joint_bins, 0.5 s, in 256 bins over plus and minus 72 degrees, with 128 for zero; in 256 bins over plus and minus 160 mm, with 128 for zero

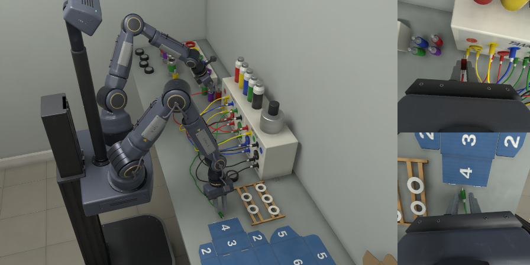R joints -16 38 -41 118 -25 21 87, 394 -355 50, 4 -25 -97, -99 -17 0, 24. L joints 21 28 20 100 -54 33 35, 567 295 173, 46 5 -88, 9 -100 -1, 12. Torso joints 585. Base. Camera 19 -1293 1301, 22 73 -65, 96 -29 0

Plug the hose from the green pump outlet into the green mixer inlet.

128 128 128 128 128 128 128 56 132 138 134 119 126 129 120 1 129 128 128 128
